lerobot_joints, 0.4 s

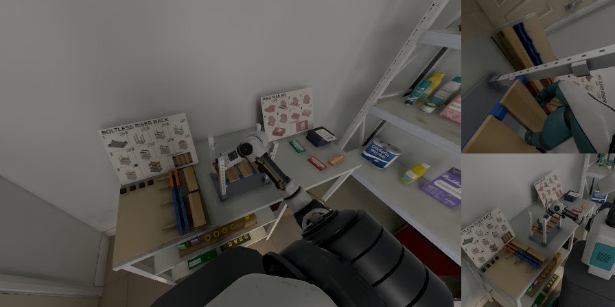R joints 8 34 114 60 -83 -71, 463 -286 141, 41 -12 -90, 16 99 -5, 52, tips 14 13 124, 24 80 125, 6 80 126, -10 42 56, -22 42 51. Torso joints 457. Base. Camera 59 -48 712, 60 -37 -71, -53 -85 0
{"j1.pos": 8.4, "j2.pos": 33.5, "j3.pos": 113.8, "j4.pos": 60.3, "j5.pos": -83.0, "j6.pos": -70.9, "grip.pos": 54, "thumb_x.pos": 14.1, "thumb_y.pos": 13.2, "thumb_z.pos": 124.4, "index_x.pos": 23.6, "index_y.pos": 79.8, "index_z.pos": 125.3, "middle_x.pos": 6.4, "middle_y.pos": 79.7, "middle_z.pos": 125.7, "ring_x.pos": -9.9, "ring_y.pos": 41.9, "ring_z.pos": 56.1, "little_x.pos": -22.0, "little_y.pos": 41.9, "little_z.pos": 50.8, "t1.pos": 457.4, "forward.pos": 0.0, "left.pos": 0.0, "turn_left.pos": 0.0}

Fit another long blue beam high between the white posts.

{"j1.pos": 11.2, "j2.pos": 35.7, "j3.pos": 116.0, "j4.pos": 62.2, "j5.pos": -85.3, "j6.pos": -66.8, "grip.pos": 34, "thumb_x.pos": 15.1, "thumb_y.pos": 24.6, "thumb_z.pos": 124.3, "index_x.pos": 23.7, "index_y.pos": 69.8, "index_z.pos": 125.2, "middle_x.pos": 6.4, "middle_y.pos": 68.9, "middle_z.pos": 125.7, "ring_x.pos": -9.9, "ring_y.pos": 39.9, "ring_z.pos": 66.1, "little_x.pos": -21.0, "little_y.pos": 38.9, "little_z.pos": 59.8, "t1.pos": 457.4, "forward.pos": 0.0, "left.pos": 0.0, "turn_left.pos": 0.0}
